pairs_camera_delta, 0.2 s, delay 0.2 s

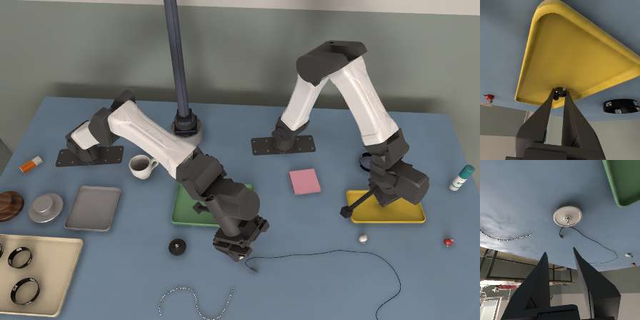R 0 217 856, 44 78 44, 55 -62 55, 43. L 395 114 994, 52 34 78, -31 -78 54, 19. Camera 882, 0 -60 -80

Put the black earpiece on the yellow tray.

R: position x=-11 y=-22 z=-8 rotation rx=-0.5 ry=+0.4 rz=-0.8 | L: position x=+2 y=+0 z=+0 rotation rx=-0.1 ry=+0.4 rz=-0.4 grip=-4
